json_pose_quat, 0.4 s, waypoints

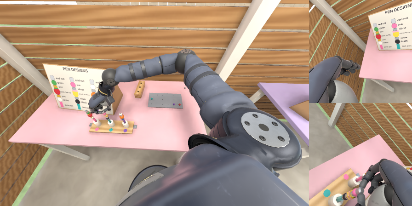R 515 15 157, 0 0 -100, 28 96 0, 1, tips 15 34 106, 19 57 107, 6 44 67, -10 40 59, -21 40 54. L 445 354 441, 0 0 -100, -100 0 0, 96, tips 15 12 123, 21 -106 124, 4 -106 125, -13 -107 122, -28 -104 102. Base. Head -34 52. Camera 113 -42 623, 51 -35 -79, -56 -83 0
{"right": {"position": [0.515, 0.015, 0.157], "rotation": [0.001, -0.143, -0.990, 0.002], "gripper": 0.001, "thumb": [0.015, 0.034, 0.106], "index": [0.019, 0.057, 0.107], "middle": [0.006, 0.044, 0.067], "ring": [-0.010, 0.040, 0.059], "little": [-0.021, 0.040, 0.054]}, "left": {"position": [0.445, 0.354, 0.441], "rotation": [0.001, 0.707, -0.707, 0.000], "gripper": 0.096, "thumb": [0.015, 0.012, 0.123], "index": [0.021, -0.106, 0.124], "middle": [0.004, -0.106, 0.125], "ring": [-0.013, -0.107, 0.122], "little": [-0.028, -0.104, 0.102]}, "base": [0.000, 0.000, 0.000], "head": [-0.595, 0.904]}

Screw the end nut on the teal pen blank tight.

{"right": {"rotation": [0.001, -0.144, -0.990, 0.002], "gripper": 0.000, "thumb": [0.021, 0.050, 0.098], "index": [0.022, 0.043, 0.099], "middle": [0.006, 0.045, 0.063], "ring": [-0.010, 0.041, 0.056], "little": [-0.021, 0.041, 0.052]}}
